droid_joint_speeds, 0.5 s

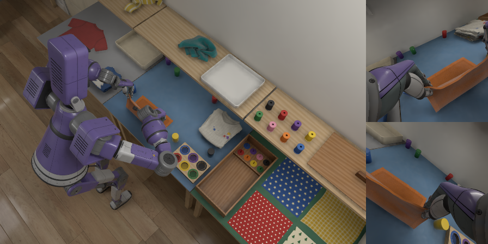R joints 75 54 -74 130 34 -81 70, 414 -140 847, -14 -1 -99, 99 7 -14, 0, tips 15 37 126, 21 50 126, 5 51 126, -13 47 122. L joints 70 56 -70 128 36 -64 73, 415 103 847, -14 -26 -96, -99 10 12, 0, tips 16 -38 125, 23 -50 126, 4 -51 126, -13 -47 122. Torso joints 430. Base. Camera -50 -808 2353, 33 33 -88, 71 -70 1

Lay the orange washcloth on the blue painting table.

[0.01, -0.15, -0.08, -0.41, 0.06, 0.21, -0.14, 1.00, 0.000, 0.000, 0.000, 0.000, 0.000, 0.000, 0.000, 0.000, 0.000, 0.000, 0.000, 0.000, 0.01, -0.16, -0.05, -0.41, 0.13, 0.16, -0.24, 1.00, 0.000, 0.000, 0.000, 0.000, 0.000, 0.000, 0.000, 0.000, 0.000, 0.000, 0.000, 0.000, 0.001, 0.000, 0.000, 0.000]
